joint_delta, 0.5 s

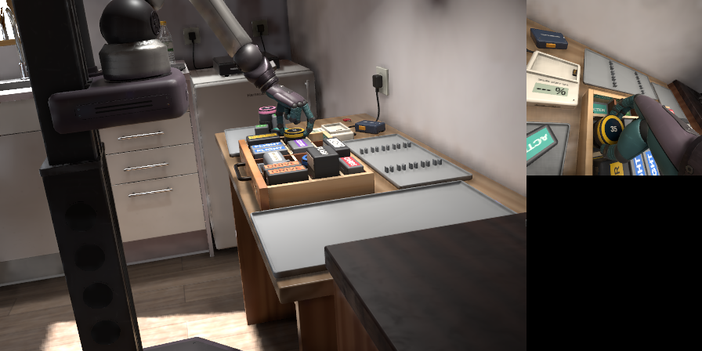R joints -68 59 -28 104 -36 22 121, 454 238 833, -1 -1 -100, 83 -56 0, 52, tips 15 12 125, 24 79 126, 6 79 126, -11 43 56, -22 42 51. Torso joints 749. Base. Camera 68 -1181 1195, 19 93 -31, 97 -23 -10

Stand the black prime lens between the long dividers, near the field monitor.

R498507499498501496504512t500495500i500507500m500506500r500498506l501497503 B500500500
